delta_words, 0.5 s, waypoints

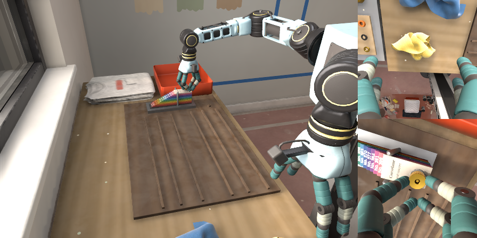R 39 523 1088, 0 100 0, 87 0 49, 20, tips 18 -18 131, 19 18 131, -19 7 127, -19 -7 127. L 216 362 313, 0 100 0, -25 0 97, 112, tips 19 66 131, 19 -66 131, -19 -66 131, -19 66 131. Base. Camera 1434, -1 54 84, 100 1 0

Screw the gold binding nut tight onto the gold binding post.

R right 6 away 4 ccw 24 open 12t500493500i500507500m500510502r500489502 L near 1 tipaway 0 B500500500
